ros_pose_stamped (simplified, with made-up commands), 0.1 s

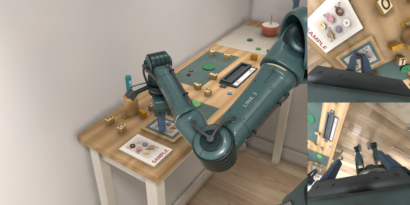R 346 63 1177, 0 0 -100, 0 -100 0, 110. L 155 556 902, 1 0 -100, 100 9 1, 15. Base. Camera -677 561 1508, 85 1 -53, -2 -100 -6
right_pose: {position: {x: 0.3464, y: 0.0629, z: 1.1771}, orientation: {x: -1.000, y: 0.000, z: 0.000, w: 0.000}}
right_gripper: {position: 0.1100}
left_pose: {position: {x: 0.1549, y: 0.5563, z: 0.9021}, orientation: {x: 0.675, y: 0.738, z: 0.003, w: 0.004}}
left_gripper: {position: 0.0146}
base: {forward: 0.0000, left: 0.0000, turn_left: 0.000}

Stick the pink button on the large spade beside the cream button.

right_pose: {position: {x: 0.3465, y: 0.0630, z: 1.1772}, orientation: {x: -1.000, y: 0.000, z: 0.000, w: 0.000}}
left_pose: {position: {x: 0.1550, y: 0.5562, z: 0.9021}, orientation: {x: 0.675, y: 0.738, z: 0.003, w: 0.004}}
left_gripper: {position: 0.0296}
base: {forward: -0.0001, left: 0.0001, turn_left: 0.000}
